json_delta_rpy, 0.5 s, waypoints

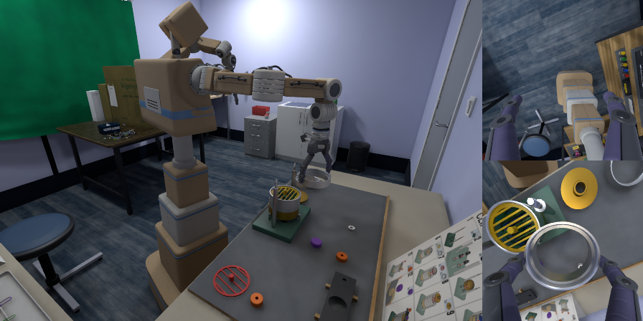R 216 -647 197, 0 0 -100, 98 -19 0, 107, tips 0 -63 147, 0 61 147. L 411 148 352, 0 0 -100, 0 -100 0, 126, tips 0 75 146, 0 -74 147. Base. Camera -490 -1101 590, 57 72 -38, 78 -62 0

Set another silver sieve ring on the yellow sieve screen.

{"right": {"position": {"x": -58.6, "y": 10.9, "z": 17.5}, "rotation": {"roll": 0.1, "pitch": 0.1, "yaw": 0.5}, "grip": 0.74, "thumb": {"thumb_x": 0.0, "thumb_y": 14.2, "thumb_z": 1.7}, "index": {"index_x": 0.0, "index_y": -21.2, "index_z": 1.2}}, "left": {"position": {"x": 0.0, "y": 0.0, "z": 0.2}, "rotation": {"roll": -0.1, "pitch": -0.1, "yaw": 0.0}}, "base": {"forward": -0.1, "left": 0.0, "turn_left": 0.0}}
